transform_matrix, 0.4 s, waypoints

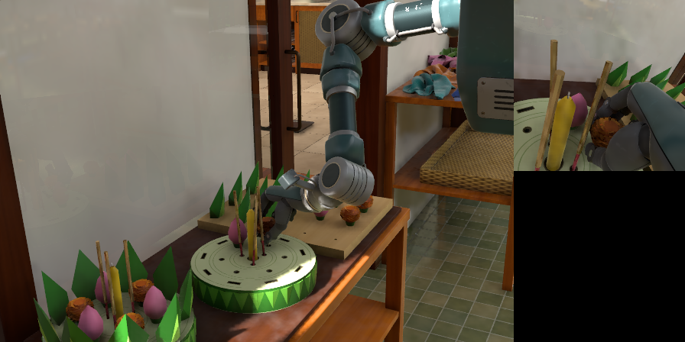R 481 -10 81, 44 18 -88, 79 -55 28, 12, tips 15 32 124, 23 59 125, 6 59 125, -10 41 61, -22 40 55. Base. Camera -67 937 601, 47 -81 -34, -87 -49 -4
matrix: 0.430 0.790 0.437 0.481 0.819 -0.545 0.179 -0.010 0.380 0.281 -0.881 0.081; gripper: 0.012; thumb: 0.015 0.032 0.124; index: 0.023 0.059 0.125; middle: 0.006 0.059 0.125; ring: -0.010 0.041 0.061; little: -0.022 0.040 0.055
base: 0.000 0.000 0.000

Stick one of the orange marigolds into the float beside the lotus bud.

matrix: 0.431 0.790 0.436 0.481 0.819 -0.546 0.179 -0.010 0.379 0.279 -0.882 0.077; gripper: 0.009; thumb: 0.015 0.034 0.123; index: 0.023 0.058 0.125; middle: 0.006 0.059 0.124; little: -0.021 0.040 0.056
